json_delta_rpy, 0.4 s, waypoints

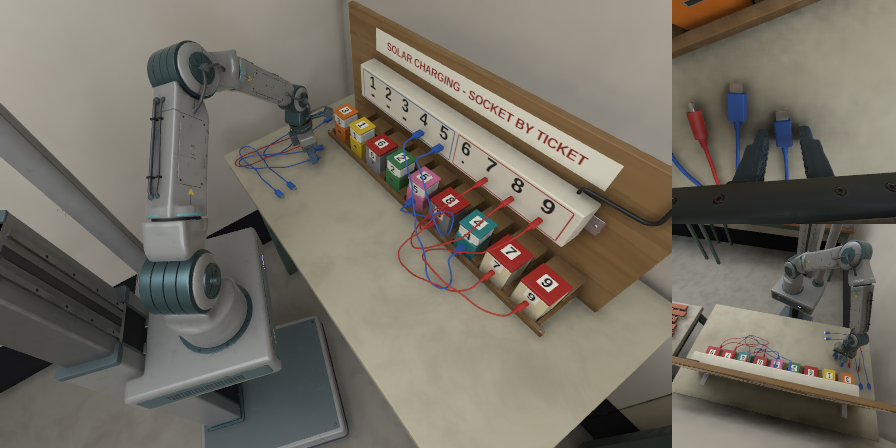R 376 490 17, 9 0 -100, 6 -100 0, 31. Base. Camera 314 -368 784, 7 60 -80, 96 -25 -10

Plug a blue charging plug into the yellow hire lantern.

{"arm": {"position": {"x": 0.6, "y": 0.2, "z": -2.8}, "rotation": {"roll": 0.1, "pitch": 0.0, "yaw": 0.0}}, "base": {"forward": -0.1, "left": 0.0, "turn_left": 0.0}}
